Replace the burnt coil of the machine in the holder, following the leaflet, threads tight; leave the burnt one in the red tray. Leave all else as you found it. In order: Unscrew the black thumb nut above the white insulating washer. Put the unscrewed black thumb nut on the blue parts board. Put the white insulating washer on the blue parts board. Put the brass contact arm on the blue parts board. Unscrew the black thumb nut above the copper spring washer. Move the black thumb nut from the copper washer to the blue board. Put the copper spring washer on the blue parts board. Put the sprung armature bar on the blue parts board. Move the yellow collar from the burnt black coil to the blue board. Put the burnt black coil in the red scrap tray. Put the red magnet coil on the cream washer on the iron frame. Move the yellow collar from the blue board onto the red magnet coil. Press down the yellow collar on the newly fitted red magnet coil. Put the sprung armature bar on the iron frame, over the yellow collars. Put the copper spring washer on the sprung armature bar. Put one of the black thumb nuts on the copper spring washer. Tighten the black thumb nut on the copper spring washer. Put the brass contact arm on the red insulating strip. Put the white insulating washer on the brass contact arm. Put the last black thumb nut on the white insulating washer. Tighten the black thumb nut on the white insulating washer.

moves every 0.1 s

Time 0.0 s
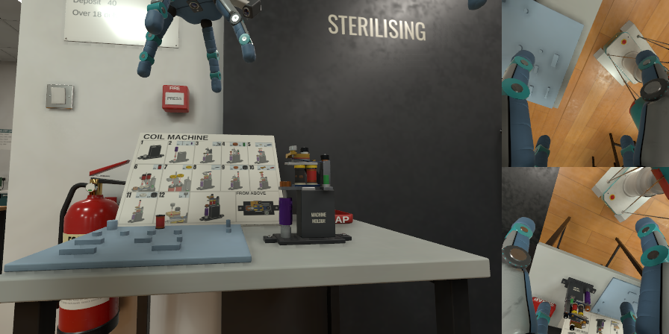C497 R559454293500600500403500526126t500427623i572500623m500572623r428500623e597419233 L481466319500600500597500474126t500573623i573500623m500427623r427500623e417428292 E515496

R500499499 L500499499
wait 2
Re502495500 L500499499e498496501
R500499499e503491499 Le498492501
R499500499e503489499 Le497490501
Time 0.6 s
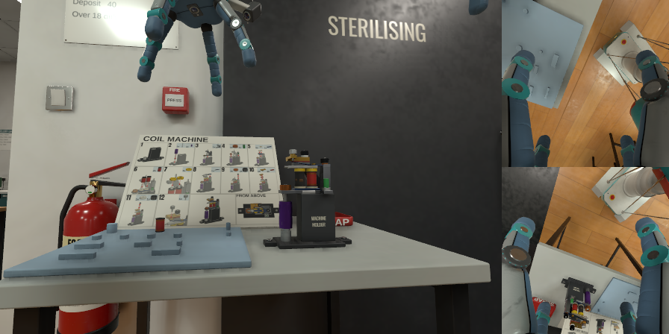C497 R559456293500600500403500525126t500427623i572500623m500572623r428500623e597419233 L481468319500600500597500474126t500573623i573500623m500427623r427500623e417429292 E515496

Re503489499 L499500499e497490501
Re504487499 L499500500e497489501
Re504486500 Le497487502
Re504484500 Le497486502
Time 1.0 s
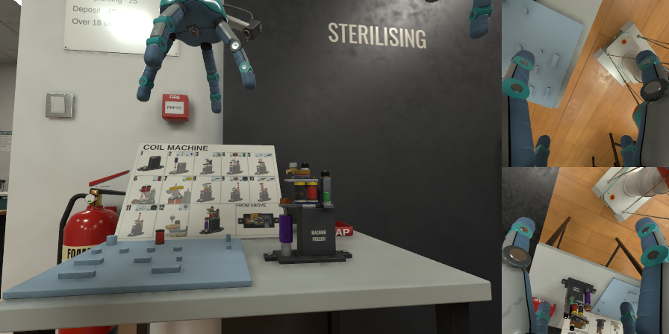C497 R559463293500600500403500526126t500427623i572500623m500572623r428500623e599420233 L481475320500600500597500474126t500573623i573500623m500427623r427500623e416430293 E515496

Re504483500 Le497485502
Re504483500 Le498485502
Re504484501 Le498485503
Re504484501 Le498485503
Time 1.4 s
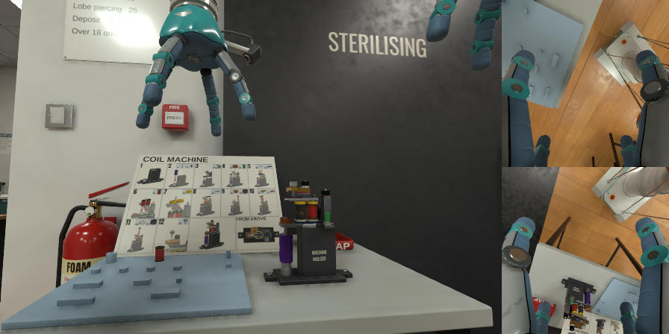C497 R559472293500600500403500525126t500427623i572500623m500572623r428500623e600422233 L481484320500600500597500474126t500573623i573500623m500427623r427500623e415433294 E515496

Re503483501 Le498485503
Re503483502 Le499485503
Re503483502 Le499485503
R500498499e502484502 Le499485503
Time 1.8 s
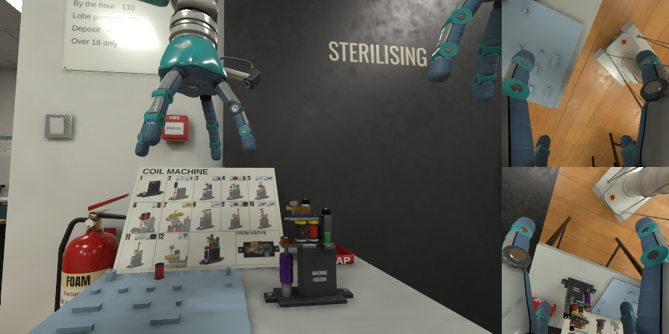C497 R559482293500600500403500525126t500427623i572500623m500572623r428500623e602424234 L482494320500600500597500474126t500573623i573500623m500427623r427500623e414435295 E515496

Re502486502 Le500488503
R500498500e501488502 L499498498e500490503
Re501490502 Le500491502
R500498499e501493502 Le500493501
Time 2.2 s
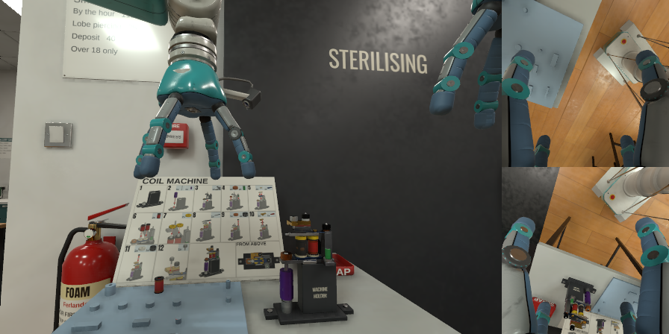C497 R559488293500600500403500525126t500427623i572500623m500572623r428500623e602425235 L481500320500600500597500474126t500573623i573500623m500427623r427500623e414437296 E515496

Re501495501
L500498499
hold
hold
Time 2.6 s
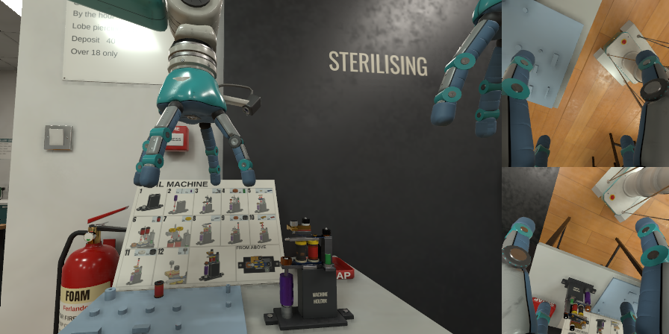C497 R559490293500600500403500525126t500427623i572500623m500572623r428500623e602426235 L481502320500600500597500474126t500573623i573500623m500427623r427500623e414438297 E515496

hold
E501506
E507527
E514558
E521585
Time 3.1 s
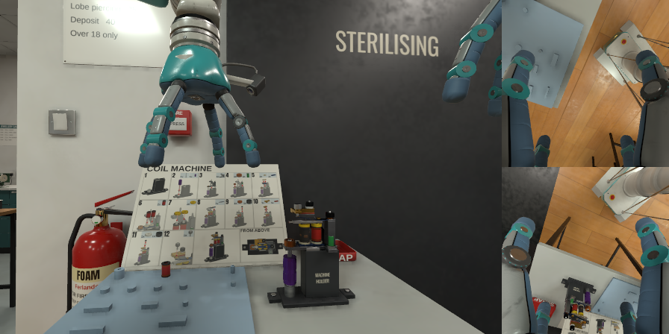C503 R561488291500600500404500528126t500427623i572500623m500572623r428500623e603424232 L484500319500600500596500472126t500573623i573500623m500427623r427500623e416436298 E516502

E524595
E520581
E513552
hold
